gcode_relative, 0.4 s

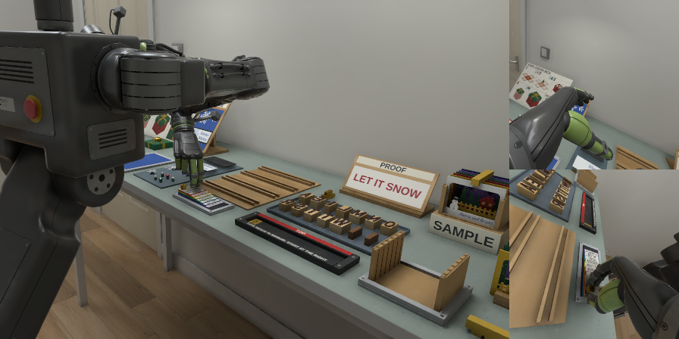R 373 -38 863, -1 0 -100, -62 -78 0, 17, tips 15 31 124, 24 60 124, 7 66 125, -10 42 57, -22 41 51. L 495 152 1174, 51 -69 -51, -86 -43 -26, 96, tips 15 12 123, 21 -106 124, 4 -106 125, -13 -107 122, -28 -104 102. Base. Camera -461 -714 1229, 83 48 -30, 51 -86 4

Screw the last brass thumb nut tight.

T1 G91 G1 X-1.1 Y-0.1 Z0.0 A-0.1 B-0.1 C38.3 S19.7
T1 M100 (index) -0.3 0.4 0.7
T1 M100 (middle) -0.1 -2.7 0.2
T1 M100 (ring) 0.1 -0.4 3.1
T1 M100 (little) 0.4 -0.6 3.7
T2 G91 G1 X-0.3 Y0.5 Z0.1
